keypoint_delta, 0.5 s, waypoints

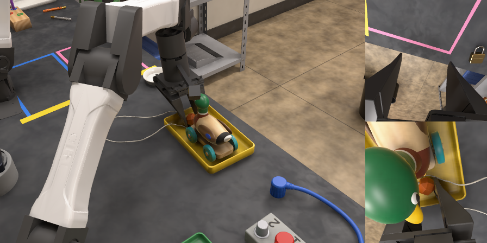R -3 558 684, 11 99 -10, -90 6 -43, 28. L -248 431 1041, 4 100 1, -67 2 74, 75. Camera 578, -3 64 77, 100 4 0

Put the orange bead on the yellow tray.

R501495501506499503494500497 L500500500500501500500501500
